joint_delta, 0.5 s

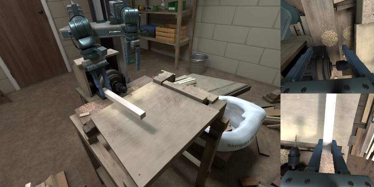R joints -26 228 235 6 -74 -23, 875 259 840, 20 21 -96, 74 -67 0, 23. L joints 18 75 113 4 -91 -68, 609 341 831, 0 -7 -100, 76 65 -4, 80. Torso joints 580. Camera 1367 460 1164, -82 -10 -57, -7 99 -8

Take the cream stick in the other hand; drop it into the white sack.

R499502502497492502478 L499500500498501501500 T539
